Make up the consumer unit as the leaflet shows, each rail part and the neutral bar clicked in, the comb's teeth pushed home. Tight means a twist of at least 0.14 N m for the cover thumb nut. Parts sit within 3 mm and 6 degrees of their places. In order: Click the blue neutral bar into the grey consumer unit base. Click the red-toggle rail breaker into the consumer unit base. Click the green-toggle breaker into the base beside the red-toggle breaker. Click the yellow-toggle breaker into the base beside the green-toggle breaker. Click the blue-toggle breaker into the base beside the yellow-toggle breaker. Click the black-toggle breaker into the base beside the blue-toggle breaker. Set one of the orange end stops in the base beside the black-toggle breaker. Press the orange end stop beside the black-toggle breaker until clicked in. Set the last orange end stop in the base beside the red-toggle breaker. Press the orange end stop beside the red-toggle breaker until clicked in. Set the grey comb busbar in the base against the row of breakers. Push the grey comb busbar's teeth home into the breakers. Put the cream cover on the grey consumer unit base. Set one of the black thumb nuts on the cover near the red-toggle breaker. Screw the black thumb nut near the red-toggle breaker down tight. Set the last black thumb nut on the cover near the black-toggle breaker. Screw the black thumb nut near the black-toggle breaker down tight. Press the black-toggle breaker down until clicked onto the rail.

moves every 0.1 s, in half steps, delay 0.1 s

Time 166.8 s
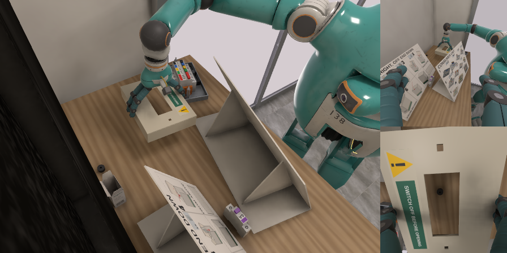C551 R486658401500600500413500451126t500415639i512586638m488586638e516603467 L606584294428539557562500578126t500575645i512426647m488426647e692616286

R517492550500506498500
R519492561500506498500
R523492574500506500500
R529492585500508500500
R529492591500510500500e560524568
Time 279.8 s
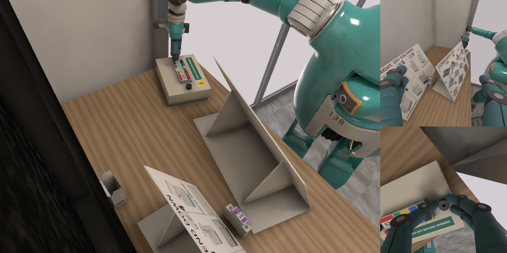C551 R497668473500600499494501600017t500481645i512512646m488519646e562618510 L606584294428539557562500578126t500575645i512426647m488426647e691617285

R504496499500384500500m500500501
R502498498500384500500
R502500500500384502500m500501500
R502502500500384502500i500501501e503480505
R502500500502384502500
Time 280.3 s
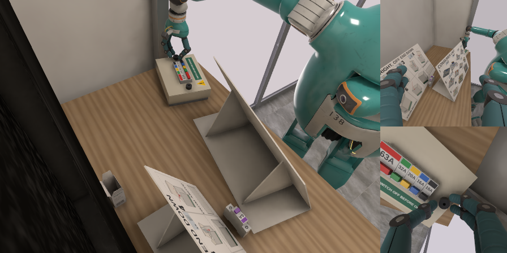C551 R498667473500600499408501540021t500481645i512518646m488519647e562613511 L606584294428539557562500578126t500575645i512426647m488426647e691617285

R502504500502382502500
R502508502500382500500t500501500i500498500m500499500
R502510502500400500500t500504500i500495500m500495500e502508500
R502512502500430500500i500494500e504524499
R502508500500478500500t500504500i500495500m500495500e504520499
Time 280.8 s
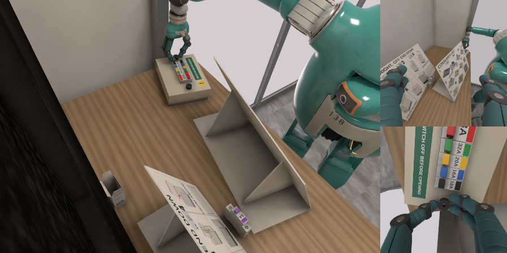C551 R498669473500600499418500443017t500482645i512516647m488517647e562610511 L607584294428539557562500578126t500575645i512426647m488426647e691617285

R500504500500530500500t500498500i500494500m500501500e502512498
R498502498500558500500i500494500
R498502498500564498500i500497500
R500502500500566498500t500508498i500497498m500494498
R500502500500566500500t500516494i500492495m500488496
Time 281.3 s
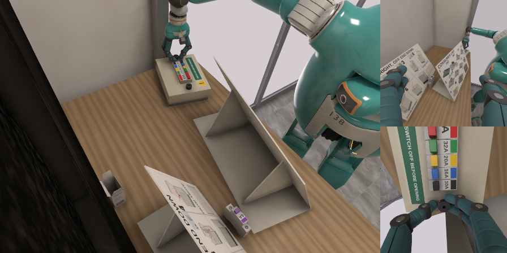C551 R498669472501600500404500473015t500481645i512509647m488517647e562614511 L606584294428539557562500578126t500575645i512426647m488426647e691617285

R498502502500566500500t500522491i500487493m500483494
R498500502500564500500i500487493m500483493e498500500
R498500502500564498500i500488495
R498500502498564498500i500490495m500483493
R498500502498564500500
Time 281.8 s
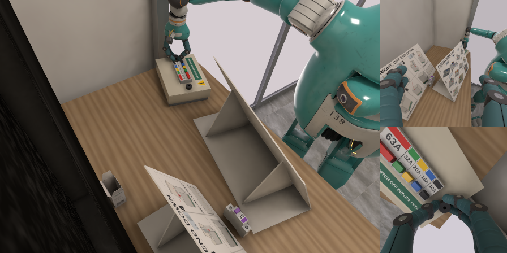C551 R498669472500600500406501534008t500486645i512506644m488515646e562616510 L606584294428539557562500578126t500575645i512426647m488426647e691617286

R497500504500564500500i500491496
R497500504500564498500
R499500504500564498500
R499500504500564500500
R499500504500564500500
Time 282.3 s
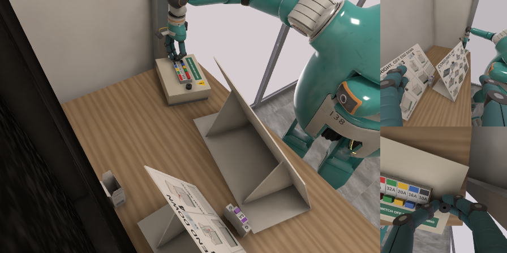C551 R497669472500600500442500582008t500486645i512506645m488515646e562620509 L606584294428539557562500578126t500575645i512426647m488426647e691617286

R499500504500564498500e500506498
R499500504498564498500
R500500502500564500500e504498503
R500500502500564500500
R502500502500562500500t500515493i500495498m500485495
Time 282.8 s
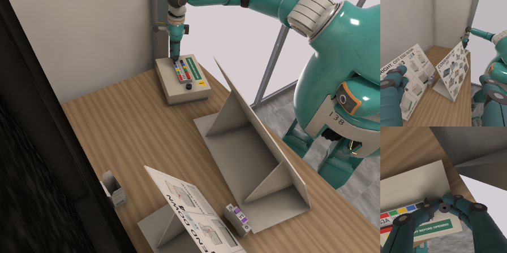C551 R497669473500600500500500600008t500486645i512506645m488515646e562621509 L606584294428539557562500578126t500575645i512426647m488426647e691617285

R502500502498562500500t500513495i500497499m500487496
R502500502498546500500t500515493i500496498m500486495
Rt500517492i500493497m500484494
Rt500519490i500492496m500483493
R500502500500500500500
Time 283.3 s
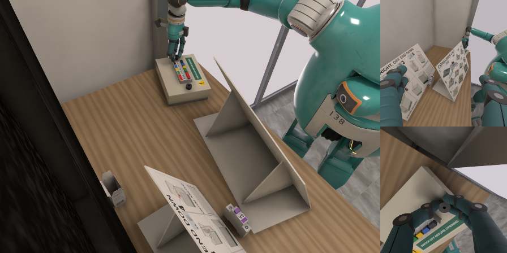C551 R497669473500600499537501593008t500485645i512506645m488515646e562624508 L606584294428539557562500578126t500575645i512426647m488426647e691617286

Rt500520490i500492496m500482492
Rt500518492i500493497m500483494
R502500500t500508497i500497499m500492498
Rt500499500i500501500m500501500
Rt500498500i500502500m500502500
R500500500t500497500i500503500m500503500
Ri500503500m500503500
Ri500503500m500503500
Ri500503500m500503500
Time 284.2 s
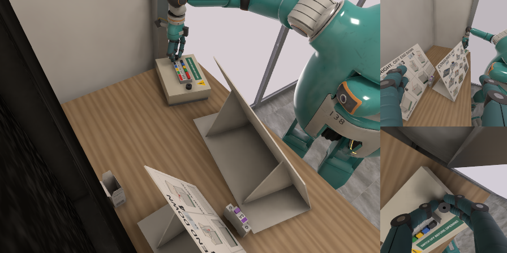C551 R497669473500600499537500593014t500482645i512509645m488518646e562624508 L606584294428539557562500578126t500575645i512426647m488426647e691617286

Rt500501499
R500496498500480500500m500501500
R500490498500454500500t500501500
R500488498500424500500m500498500
R500490498502398502500i500499500
R502494498502386502500
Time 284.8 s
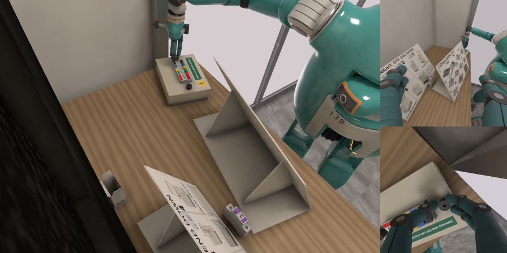C551 R497668473501600499504501600016t500482645i512511645m488520646e561621508 L606584294428539557562500578126t500575645i512426647m488426647e691617286

R503496496500384502500e499472506
R502500498500384500500i500503500
R504500501500382500500t500499500i500506501
R504500501500384502500t500498500i500506501
R502500500500384502500i500505501m500501500
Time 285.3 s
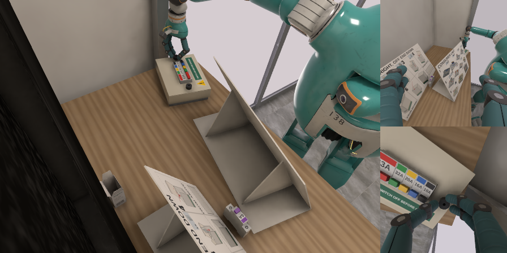C551 R498667473501600500413501549016t500483645i512513645m488518646e562614510 L606584294428539557562500578126t500575645i512426647m488426647e691617285

R502504502500384502500i500504501m500501501
R502508502500384502500t500500501i500500501m500500501
R502510502502402502500t500504501i500496501m500497501
R502510502502428500500m500495500
R500508500500478500500t500505500i500495500m500495500
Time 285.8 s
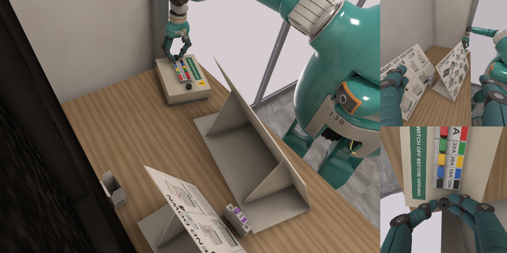C551 R498668473500600499414500448019t500481646i512517647m488518647e562611511 L606584294428539557562500578126t500575645i512426647m488426647e691617285

R498504500500530500500t500500499i500494500m500494500
R498502498500556500500i500494500m500500499
R498504498498564500500t500507497i500496498m500495498e496504497
R500502500498566498500t500517494i500492496m500491496
R500502500500566498500t500524490i500489494m500484494
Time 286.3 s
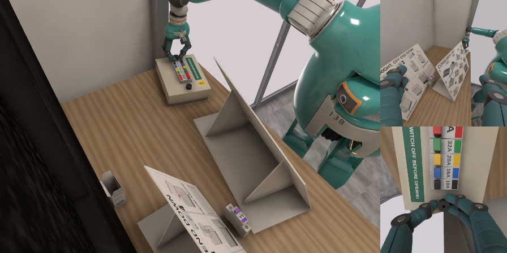C551 R498669473500600500405500467013t500482645i512510647m488515647e562612511 L606584294428539557562500578126t500575645i512426647m488426647e691617286

R498502500500566500500t500519492i500490495m500486494
R496502499500564500500t500517493i500491496
R496500501500564500500t500518492i500491496m500484494
R496500501500562500500t500520490i500489495m500482493
R496500501498562500500t500521490
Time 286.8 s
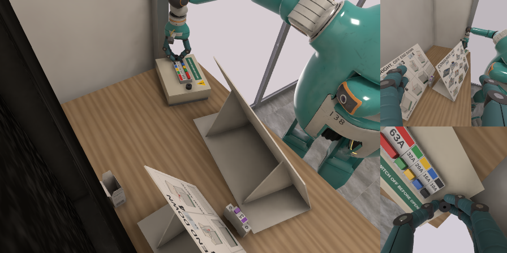C551 R498669472500600500404500528009t500485645i512509645m488515646e562615510 L607584294428539557562500578126t500575645i512426647m488426647e691617286

R498500502498564500500
R498500502500566500500i500491496
R498502502500564498500
R498500502500564498500
R498500502500564500500
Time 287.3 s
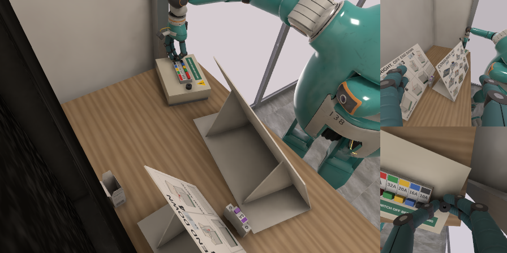C551 R497669472500600500437500578009t500485645i512508645m488515646e562618510 L606584294428539557562500578126t500575645i512426647m488426647e691617286

R498502502498564500500t500518492i500493497m500484494
R498500502498562500500t500520490i500491496m500482492
R498500502500562500500t500521490
R498502502500564500500t500517492i500494497m500484494
R498500502498564500500t500516493i500495498m500485494e501488504
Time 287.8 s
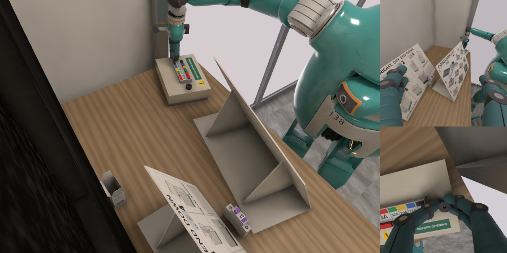C551 R497669473500600500493500600009t500486645i512508645m488515646e562622508 L606584294428539557562500578126t500575645i512426647m488426647e691617286

R498500502498562498500t500518491i500493497m500483493e500474508
R498502502500544500500t500519491
R498500502500520500500
Rt500520490i500491496m500481492
hold
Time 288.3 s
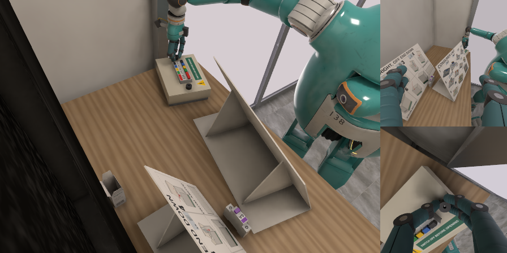C551 R497669473500600500537500593009t500486645i512508645m488515646e561619509 L607584294428539557562500578126t500575645i512426647m488426647e691617286

Rt500519491i500492497m500483493
Rt500509497i500497499m500492498
Rt500499500i500501500m500501500
Rt500498500i500502500m500502500
Rt500497500i500503500m500503500
R500500500t500497500i500504500m500504500
Rt500496500i500509500m500504500
Ri500508501m500504500
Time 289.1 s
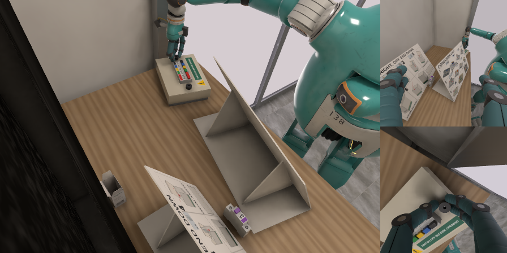C551 R497669473500600500537500593015t500482645i512511645m488518646e561619509 L606584294428539557562500578126t500575645i512426647m488426647e691617286

hold
Ri500504501m500499500
R500500500500498500500m500499500
R500496500500480500500
R500490498500454500500
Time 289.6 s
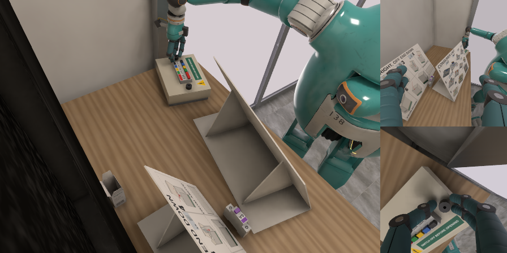C551 R497669473500600499537500593024t500479645i512519646m488521646e561619509 L606584294428539557562500578126t500575645i512426647m488426647e691617286

R502488498500424502500
R505490497500400502500
R505494497502388502500
R502498498502382502500
R502500500500384500500
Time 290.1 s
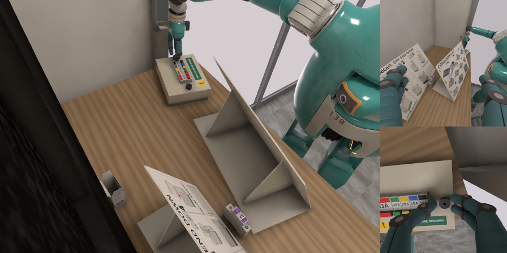C551 R497667473500600500462500593024t500479645i512520647m488521646e562615510 L606584294428539557562500578126t500575645i512426647m488426647e691617286

R502500500500384500500
R502500500500384502500
R502500500500382502500e503480505
R502504502500382502500
R502508502502384502500t500501500i500498500m500499500
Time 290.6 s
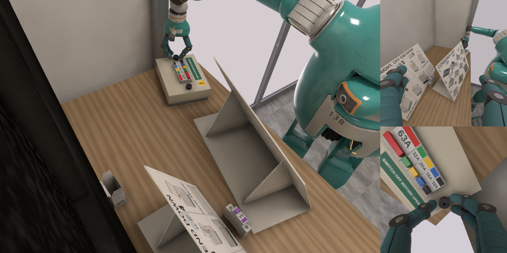C551 R498667473500600499400500507024t500479645i512520647m488521646e562611511 L606584294428539557562500578126t500575645i512426647m488426647e691617286

R502512502502402502500t500505500i500495500m500495500e500510498
R500512500500430500500e501526496
R500508500500478500500t500505500i500495500e501522496
R500502500500530500500t500499500i500495500m500495500
R498502498500556500500t500499500i500495500m500495500
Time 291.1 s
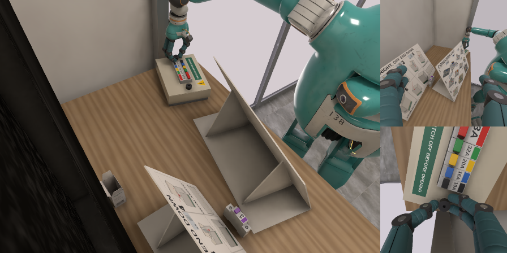C551 R498669473500600500421500439016t500483646i512515647m488516646e563613511 L606584294428539557562500578126t500575645i512426647m488426647e691617285

R498502498500564500500i500495500m500499500
R500502500498564498500t500502499i500499499m500499499
R500502500498564498500t500511496i500495498m500493497
R500502502500564500500t500518493i500489495m500486495
R500500502500564500500t500521490i500486493m500482493e502494502
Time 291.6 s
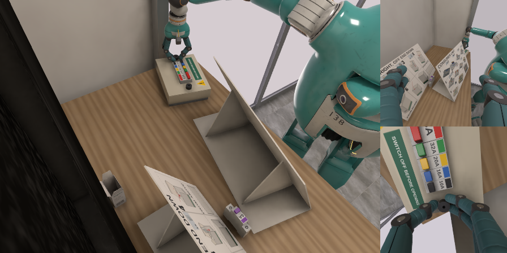C551 R498669472500600499400500491013t500483645i512510646m488516647e562616510 L606584294428539557562500578126t500575645i512426647m488426647e691617285

R500500500500564498500t500519491
R500500502500566498500t500519491i500489495m500481492
R500500502500564498500i500492496
R500500502500564498500i500493497
R500500502498564500500
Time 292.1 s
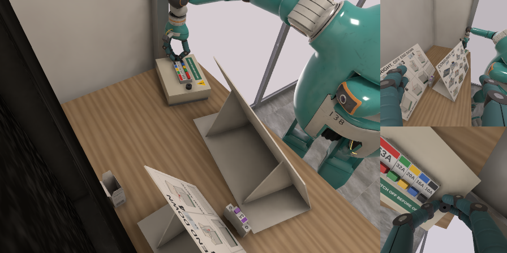C551 R498669472500600500413500550008t500486644i512505644m488515646e562617510 L606584294428539557562500578126t500575645i512426647m488426647e691617285

R500500502498564500500
R500500502500564498500
R502500502500564498500
R502500502498564500500
R502500502498564500500
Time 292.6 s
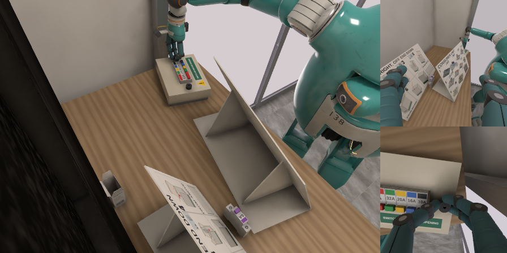C551 R497669472500600500458500591008t500486644i512506644m488515646e562620509 L606584294428539557562500578126t500575645i512426647m488426647e691617286

R502500500500564498500e500502500
R502500500500564498500e500494502
R502500500498562500500
R502500500498562500500
R502500500498544500500
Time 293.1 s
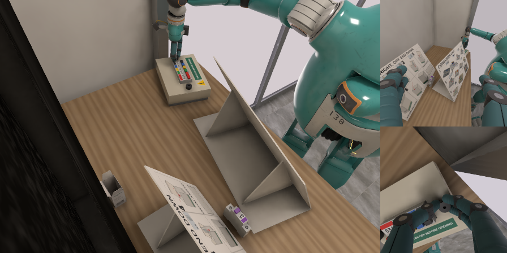C551 R497669473500600500517500598008t500486644i512506644m488515646e562622508 L606584294428539557562500578126t500575645i512426647m488426647e691617286

R502500498500518500500i500494498
R502500498500504500500
hold
R500500500500500500500
Rm500480492
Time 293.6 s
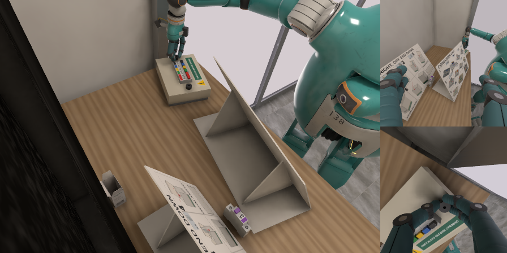C551 R497669473500600500538500593008t500486644i512506644m488515646e562623508 L606584294428539557562500578126t500575645i512426647m488426647e691617286

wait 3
Rt500510496i500497499m500490496
R502500498498498500500t500499500i500499500m500499500
Rt500498500i500501500m500501500
Rt500497500i500503500m500503500
Rt500497500i500504500m500504500
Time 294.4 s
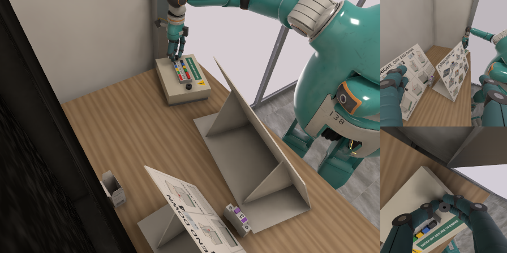C551 R497669473500600500537500593011t500484645i512506645m488516646e561623508 L606584294428539557562500578126t500575645i512426647m488426647e691617286

Rt500496500i500511501m500505500
Ri500514501m500505500
R502500498i500515502m500505500
hold
Ri500502501
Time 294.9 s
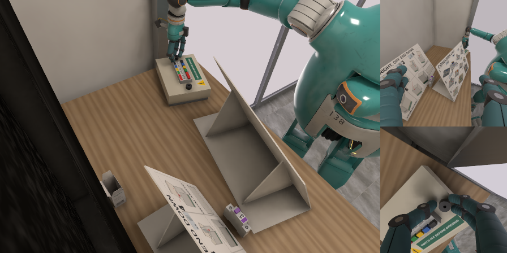C551 R497669473501600500537500593024t500479645i512519646m488521646e562623508 L606584294428539557562500578126t500575645i512426647m488426647e691617286

R498496500500486500500m500499500
R498490500500460502500i500497500
R500488498500430502500i500498500m500497500
R500490498500402502500
R500494498502388502500
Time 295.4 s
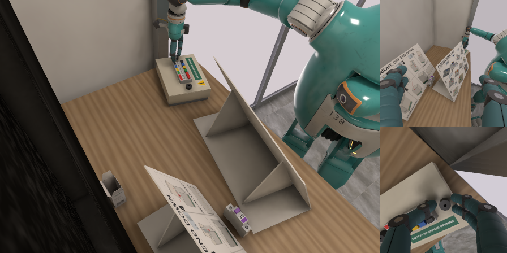C551 R497668473500600499508501600025t500479645i512521647m488522646e561621509 L606584294428539557562500578126t500575645i512426647m488426647e691617286

R502496498502384502500
R504498499500384500500
R502500500500384500500
R502502502500384502500
R504500501500382502500
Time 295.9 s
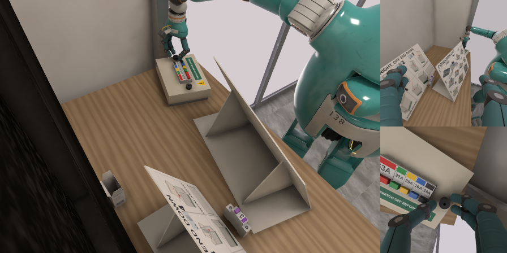C551 R498667472500600499415501553024t500479645i512520647m488520646e561615510 L606584294428539557562500578126t500575645i512426647m488426647e691617286

R504502501502382502500
R502506502502382502500e501480504
R502510502500398500500t500504500i500495500m500496500
R502512502500424500500
R500510502500466500500i500495500
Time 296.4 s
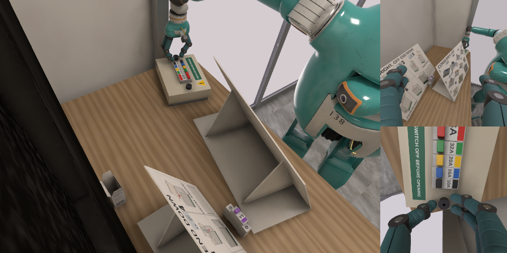C551 R498668473500600500413500451023t500479645i512520647m488520646e562611511 L607584294428539557562500578126t500575645i512426647m488426647e691617286

R500504500500520500500i500495500m500496500
R498502498500554500500t500498500i500495500m500496500
R498500498500564500500i500495500m500496500
R498500500500564500500i500495500m500501500
R500500500500564500500i500495500
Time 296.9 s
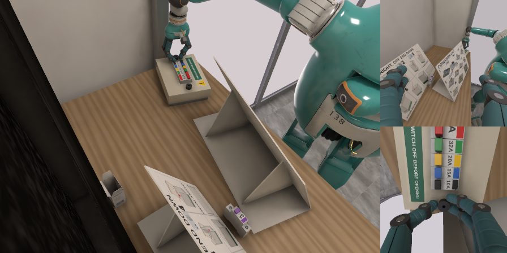C551 R498669473500600500406500466016t500481645i512512647m488515647e562612511 L606584294428539557562500578126t500575645i512426647m488426647e691617286

R500500500500562498500i500495500
R498500500498562498500t500503499i500497498m500496499
R498500500500564500500t500512496i500492496m500489497
R500500500500564500500t500519492i500487493m500484494
R500500500500564500500t500513495i500491496m500488496
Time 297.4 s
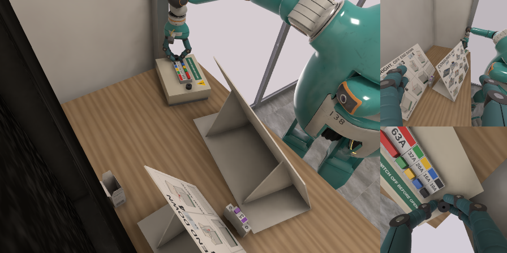C551 R498669472500600500403500526011t500482644i512507646m488515646e562615510 L606584294428539557562500578126t500575645i512426647m488426647e691617286

R500500502500564498500m500487496
R500500502498564498500t500513495i500491496m500485495
R500500502498564500500t500515493i500490495m500484493
R500500500500564500500t500518492i500489494m500482492e500506498
R500500500500564498500i500489495m500483493
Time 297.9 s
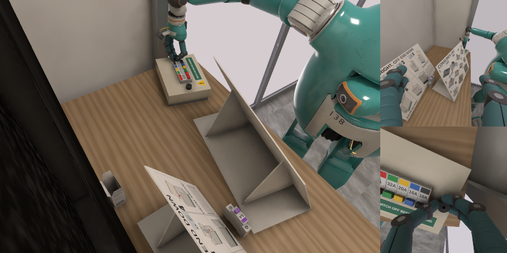C551 R497669472500600499436500576008t500484644i512504645m488514646e562619509 L606584294428539557562500578126t500575645i512426647m488426647e691617286

R500500500498562498500
R500500500498562500500m500482493
R500500500500564500500
R500500500500564500500e500508498
R500500500498564500500e499484504
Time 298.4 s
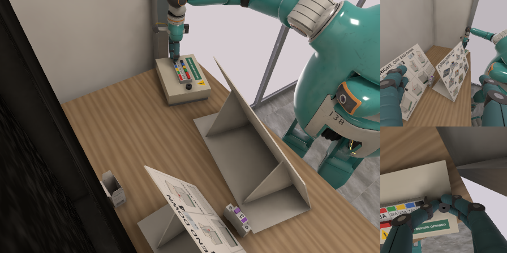C551 R497669473500600500491500600007t500485644i512503645m488514646e561621508 L606584294428539557562500578126t500575645i512426647m488426647e691617285

R500500500498562500500
R500500498500550500500
Rt500516493i500492496m500482493
R498500498498504500500t500518492i500491496m500481492
R498500498498500500500
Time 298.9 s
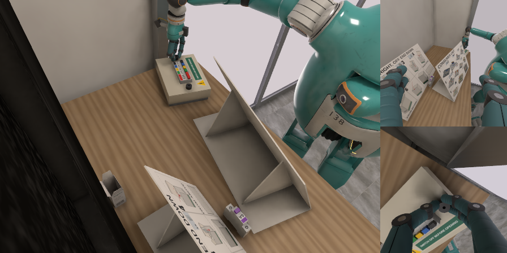C551 R497669473500600500537500593007t500485644i512503645m488514646e561620509 L606584294428539557562500578126t500575645i512426647m488426647e691617285

hold
Rt500509497i500495498m500490497
Rt500499500i500499500m500499500
R500498498t500498500i500501500m500501500
Rt500497500i500502500m500503500
Rt500497499i500503499m500503499
R500500498t500495500i500510500m500504500
